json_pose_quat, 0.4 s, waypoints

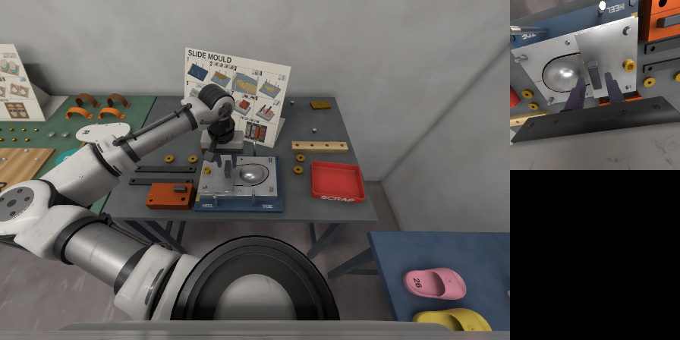R 634 89 101, 1 1 -100, 1 100 1, 36. Base. Head 0 54. Camera 243 0 609, 58 0 -81, 0 -100 0
{"arm": {"position": [0.634, 0.089, 0.101], "rotation": [0.003, 0.006, 1.000, 0.004], "gripper": 0.036}, "base": [0.000, 0.000, 0.000], "head": [0.001, 0.949]}

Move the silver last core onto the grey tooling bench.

{"arm": {"position": [0.634, 0.088, 0.070], "rotation": [0.003, 0.010, 1.000, 0.004]}, "head": [-0.001, 0.948]}
